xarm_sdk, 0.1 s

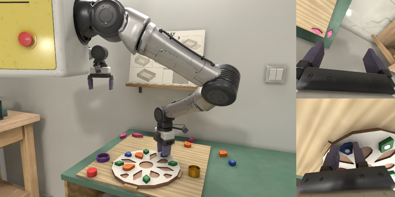R 291 -405 896, 0 0 -100, -88 -48 0, 35. L 442 -75 1166, 0 0 -100, 0 100 0, 94. Base. Camera -552 -378 1290, 98 6 -18, 6 -100 1
right.set_servo_cartesian([290.8, -404.7, 896.4, 180.0, 0.1, -61.3])
right.set_gripper_position(312)
left.set_servo_cartesian([442.2, -75.4, 1165.9, 180.0, 0.0, -180.0])
left.set_gripper_position(850)
base.move(0.0, 0.0, 0.0)

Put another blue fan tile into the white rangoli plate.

right.set_servo_cartesian([290.0, -423.7, 917.4, 179.9, 0.1, -61.3])
left.set_servo_cartesian([442.3, -75.7, 1165.9, 180.0, 0.0, -180.0])
